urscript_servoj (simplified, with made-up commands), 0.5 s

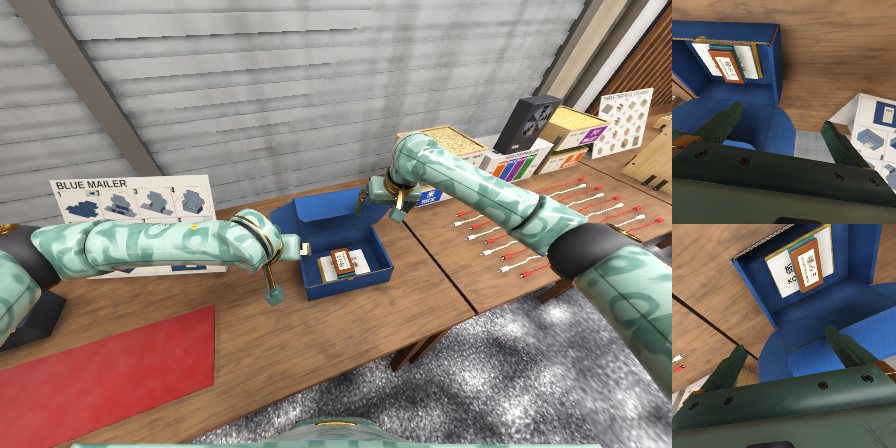R joints 72 28 -66 90 92 -102 83, 568 -114 214, 29 15 -94, -9 99 13, 110. L joints 76 38 -88 128 76 -111 127, 444 126 199, 53 0 -85, -4 100 -2, 110. Torso joints 382. Base. Head 0 46. Camera 132 0 620, 69 0 -72, 0 -100 0
right: servoj([1.2560, 0.4845, -1.1465, 1.5632, 1.6083, -1.7863, 1.4443])
right: rq_move(1)
left: servoj([1.3233, 0.6707, -1.5312, 2.2324, 1.3257, -1.9325, 2.2176])
left: rq_move(0)
set_torso([0.382])
set_base([0.000, 0.000, 0.0000])
set_head([0.0011, 0.8021])

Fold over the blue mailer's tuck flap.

right: servoj([1.0988, 0.6226, -1.0678, 1.6966, 1.3417, -1.5136, 1.0208])
right: rq_move(0)
left: servoj([1.2662, 0.6679, -1.5215, 2.0599, 1.1138, -1.7261, 1.9929])
set_base([0.000, 0.000, -0.0002])
